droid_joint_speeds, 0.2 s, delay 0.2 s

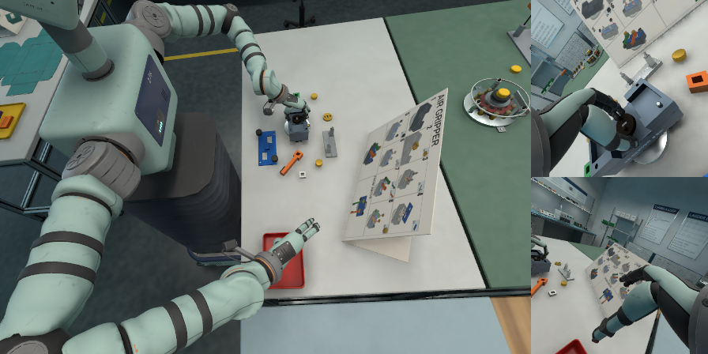R joints 109 105 -142 122 -138 -17 -106, 387 -307 1086, 14 50 -85, 88 32 34, 81, tips 13 -10 103, 18 89 104, 3 90 105. L joints 45 52 -68 117 46 -86 105, 433 165 922, 1 0 -100, -100 0 -1, 40, tips 12 -9 104, 17 -62 106, 3 -61 105. Torso joints 358. Base. Camera 386 -480 1714, -9 46 -88, 99 -3 -12

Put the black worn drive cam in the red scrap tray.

[0.00, 0.00, 0.00, 0.00, 0.00, 0.00, 0.00, 0.00, 0.000, 0.000, 0.000, 0.000, 0.000, 0.000, 0.000, 0.000, 0.000, 0.00, 0.00, 0.00, 0.00, 0.00, 0.00, 0.00, 0.61, 0.005, -0.022, -0.002, 0.000, 0.005, -0.001, 0.000, 0.014, -0.002, 0.000, 0.000, 0.000, 0.00]
